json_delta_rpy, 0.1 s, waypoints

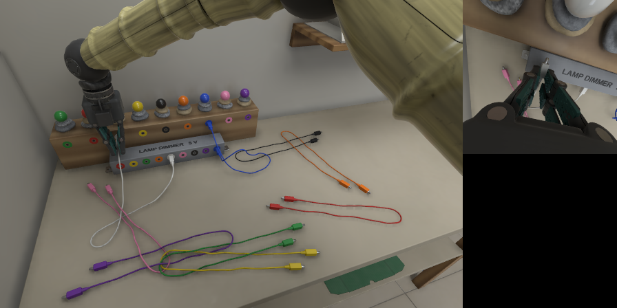R 950 -261 903, 0 0 -100, -50 -86 0, 11. Base. Camera 371 -55 1351, 48 -58 -66, -75 -66 4

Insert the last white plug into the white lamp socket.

{"arm": {"position": {"x": 6.0, "y": -6.3, "z": -0.1}, "rotation": {"roll": 0.0, "pitch": 0.0, "yaw": -0.1}, "grip": 0.00}, "base": {"forward": 0.4, "left": 0.0, "turn_left": 0.0}}
